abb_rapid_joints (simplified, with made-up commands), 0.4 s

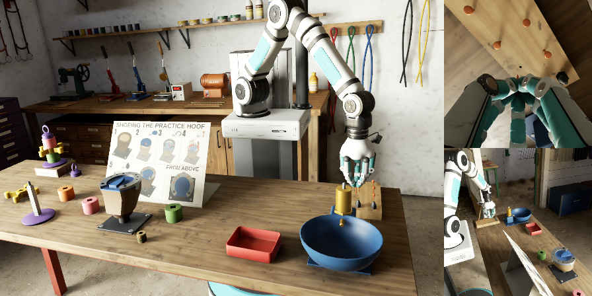R joints -54 31 106 0 42 55, 369 425 86, 0 1 -100, 100 -3 0, 4, tips 0 -10 146, 9 -3 147, 6 8 147, -6 8 147, -10 -3 147. Torso joints 681. Base. Camera 1463 436 596, -87 -37 -33, -36 93 -9
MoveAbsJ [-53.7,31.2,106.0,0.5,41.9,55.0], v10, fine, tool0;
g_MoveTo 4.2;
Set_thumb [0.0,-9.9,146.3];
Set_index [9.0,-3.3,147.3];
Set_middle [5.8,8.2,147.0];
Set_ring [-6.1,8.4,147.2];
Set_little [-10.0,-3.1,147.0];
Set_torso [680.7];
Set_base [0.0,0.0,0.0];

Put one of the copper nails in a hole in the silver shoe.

MoveAbsJ [-45.0,13.4,127.1,0.9,23.5,54.3], v300, fine, tool0;
g_MoveTo 0.0;
Set_thumb [0.0,-3.2,142.7];
Set_index [-3.1,0.6,139.8];
Set_middle [-1.2,-1.0,140.7];
Set_ring [1.4,-2.0,139.9];
Set_little [1.5,0.6,140.1];
Set_base [-0.1,0.2,0.0];
